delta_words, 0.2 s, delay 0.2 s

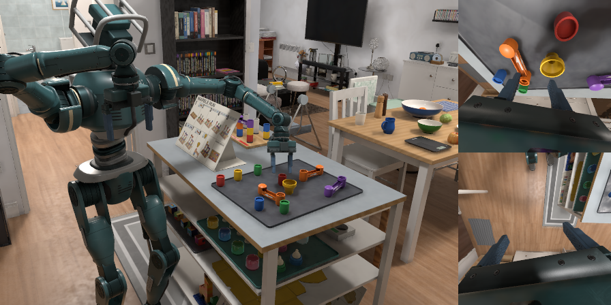R -266 348 1011, 0 100 0, 70 0 71, 110. L 222 667 1457, 1 91 -40, 99 4 12, 56. Base. Camera 779, 0 38 93, 100 -1 0

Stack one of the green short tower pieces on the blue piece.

R right 0 L left 3 down 4 near 117 tipnear 4 cw 3 tipright 2
